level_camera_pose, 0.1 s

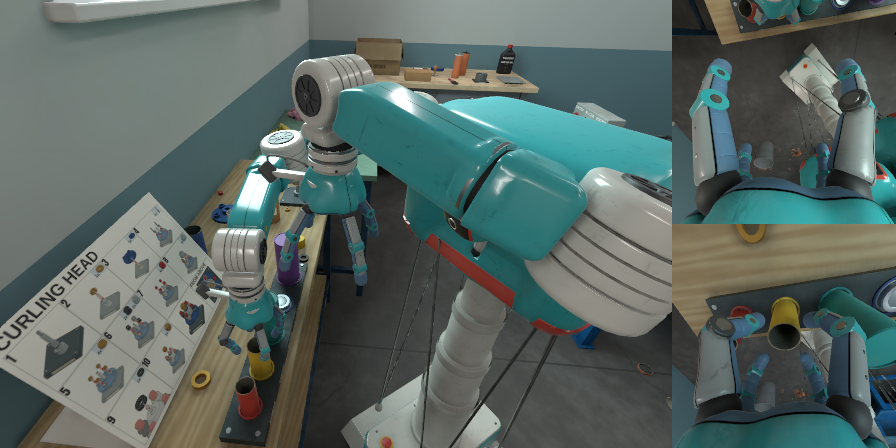R -140 551 408, 0 100 -2, 86 1 51, 58, tips 0 -36 123, 36 0 123, 0 36 123, -36 0 123. L -1 307 387, 0 100 0, -52 0 86, 126, tips 0 73 123, 73 0 123, 0 -73 123, -73 0 123. Base. Camera 663, 1 57 82, 100 -2 0
R465638352500600498586501551058t500500500i500500500m500500500r500500500 L500577347500600500448500586126t500500500i500500500m500500500r500500500 B500500500

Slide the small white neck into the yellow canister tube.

R465628356500600498588501548058
